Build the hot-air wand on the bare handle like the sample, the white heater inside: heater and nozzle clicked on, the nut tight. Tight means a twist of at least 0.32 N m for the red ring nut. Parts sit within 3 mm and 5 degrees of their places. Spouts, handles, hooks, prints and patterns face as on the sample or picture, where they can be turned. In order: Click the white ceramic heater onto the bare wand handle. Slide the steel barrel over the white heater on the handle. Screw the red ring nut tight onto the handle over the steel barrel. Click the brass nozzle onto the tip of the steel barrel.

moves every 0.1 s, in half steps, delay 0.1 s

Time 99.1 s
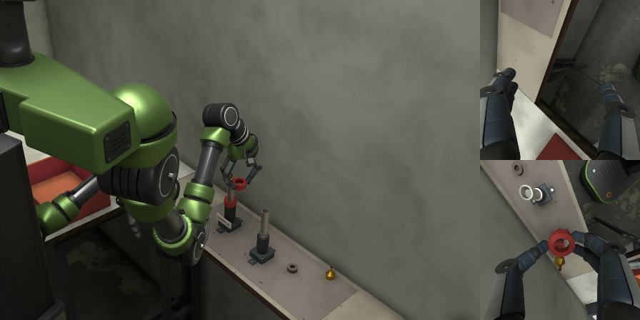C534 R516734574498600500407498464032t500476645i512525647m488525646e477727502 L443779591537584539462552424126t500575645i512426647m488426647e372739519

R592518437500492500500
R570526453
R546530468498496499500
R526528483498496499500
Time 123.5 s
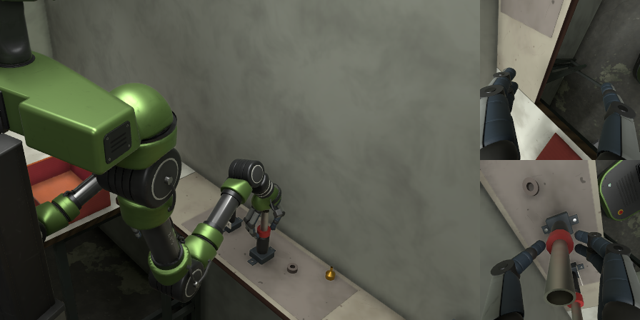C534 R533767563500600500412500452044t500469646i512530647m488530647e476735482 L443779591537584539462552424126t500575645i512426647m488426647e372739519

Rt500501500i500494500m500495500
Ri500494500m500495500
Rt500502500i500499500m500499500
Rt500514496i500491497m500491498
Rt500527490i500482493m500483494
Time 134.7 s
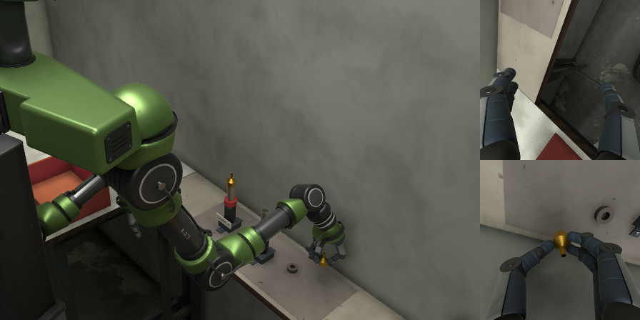C534 R576776546504599513407499537018t500483644i512520646m488517647e493730486 L443779591537584539462552424126t500575645i512426647m488426647e372739519

R414402532500476506500
R411404532500476506500
R410406533500476506500
R409408532500478506500
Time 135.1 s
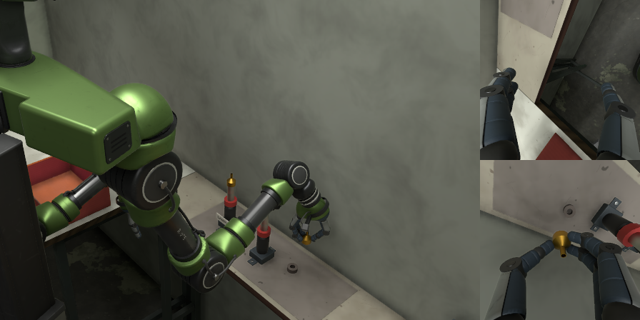C534 R562760551500599514403497525018t500483644i512520646m488517647e489731487 L443779591537584539462552424126t500575645i512426647m488426647e372739519

R406412535502480504500
R405416536
R407428533500492503500
R417444531t500527486i500475489m500474487
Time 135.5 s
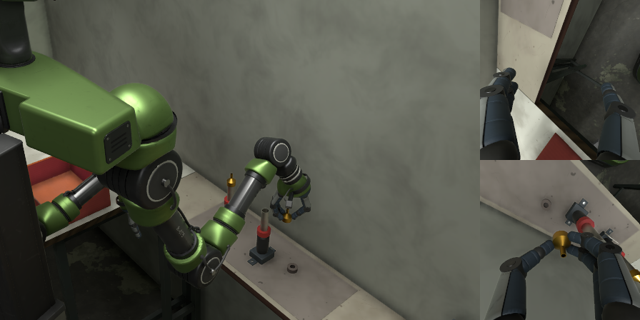C534 R547746557497599515401495514018t500483644i512520646m488517647e486731490 L443779591537584539462552424126t500575645i512426647m488426647e372739519

R432468523
R452490516
R471506509
R486514504
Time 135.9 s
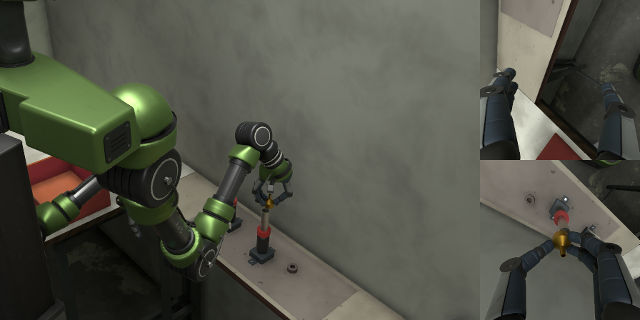C534 R535739561496599515401494512018t500483644i512520646m488517646e483730493 L443779591537584539462552424126t500575645i512426647m488426647e372739519

R493512502
hold
hold
hold
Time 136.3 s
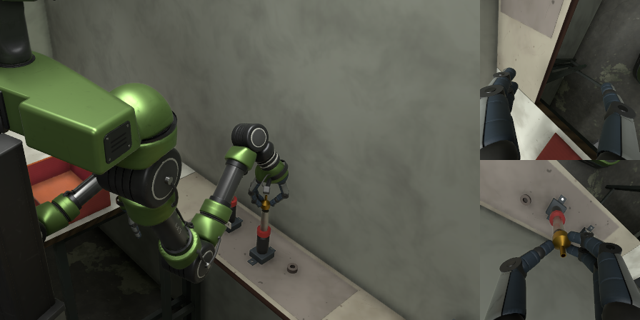C534 R533741562496599515401494512018t500483644i512520646m488517646e482731493 L443779591537584539462552424126t500575645i512426647m488426647e372739519

hold
hold
hold
R500500497
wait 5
R500502500
R502504501501500498500
R502510501
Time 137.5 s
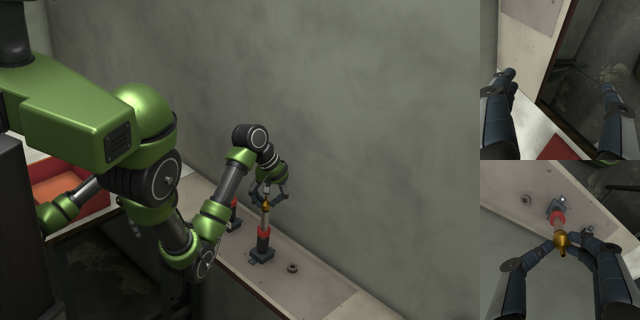C534 R533741562496599515401494512018t500483644i512520646m488517646e482731492 L443779591537584539462552424126t500575645i512426647m488426647e372739519

R500514500
R498516499t500527487i500474488
R498516499
R498512499
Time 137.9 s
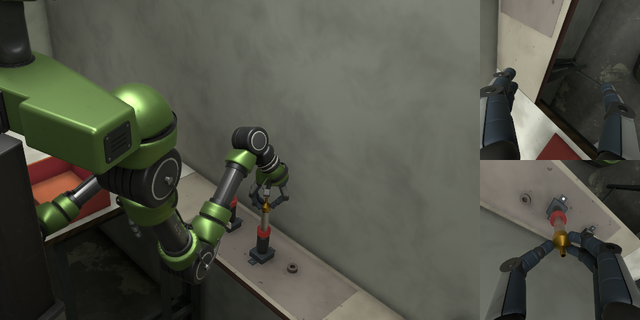C534 R534744563496599515401494512018t500483644i512519646m488517646e482731492 L443779591537584539462552424126t500575645i512426647m488426647e372739519

R498508499
R498504499
hold
hold
